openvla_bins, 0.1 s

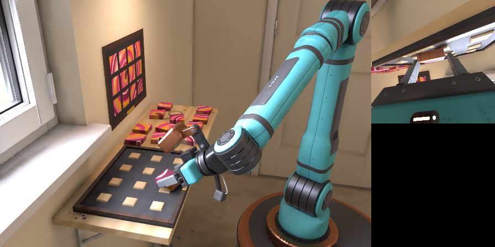R -39 138 875, -69 35 64, -53 36 -77, 69. Camera 1372, 0 -91 -42

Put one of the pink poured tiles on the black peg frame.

128 128 128 128 128 128 68
